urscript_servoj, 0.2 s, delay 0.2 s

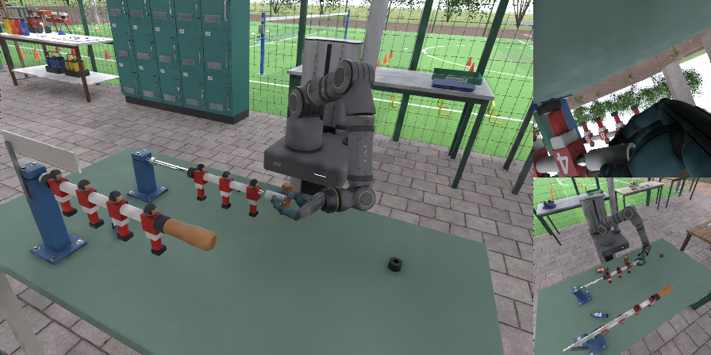R joints -51 54 -8 102 -84 88 45, 460 94 124, 11 -97 24, 96 5 -26, 14, tips 12 22 104, 17 50 105, 4 48 105. Torso joints 539. Base. Camera 1080 378 560, -78 -40 -48, -47 88 3
servoj([-0.8956, 0.9458, -0.1401, 1.7735, -1.4659, 1.5283, 0.7798])
rq_move(212)
set_thumb([0.012, 0.022, 0.104])
set_index([0.017, 0.050, 0.105])
set_middle([0.004, 0.048, 0.105])
set_torso([0.539])
set_base([0.000, 0.000, 0.0000])

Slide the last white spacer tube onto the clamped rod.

servoj([-0.8818, 0.9205, -0.1493, 1.8144, -1.4808, 1.4995, 0.8091])
rq_move(255)
set_thumb([0.013, 0.034, 0.101])
set_index([0.017, 0.041, 0.102])
set_middle([0.004, 0.045, 0.104])
set_base([0.000, 0.000, -0.0004])
